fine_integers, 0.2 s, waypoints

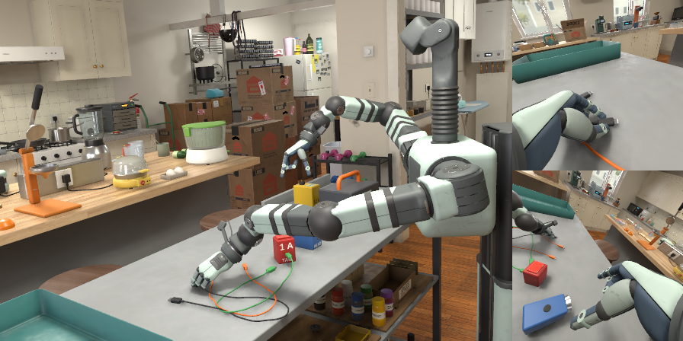R 456 -301 229, -4 36 -93, 100 8 -1, 53, tips 12 -5 105, 12 84 105, 5 36 63, -9 34 55. L 723 68 14, 56 -31 -77, -48 -88 0, 0, tips 10 -31 104, 16 -50 106, 5 -38 53, -8 -35 48. Base. Camera 380 1297 573, 13 -97 -20, -99 -11 -7
45589,-30119,22919,-19315,-20795,-3535,5260,1224,-505,10475,1245,8383,10543,528,3648,6253,-852,3360,5521,72253,6837,1417,27157,-6951,9803,38,1028,-3078,10407,1629,-4993,10557,525,-3760,5270,-826,-3482,4773,0,0,0

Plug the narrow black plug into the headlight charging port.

45518,-30104,22944,-19473,-20677,-3621,5197,1232,-494,10478,1252,8376,10546,528,3647,6243,-852,3279,5521,69272,6498,4417,27160,-6954,9815,0,1746,-3922,10155,1414,-4227,10300,525,-3777,5240,-823,-3500,4737,26,17,-3
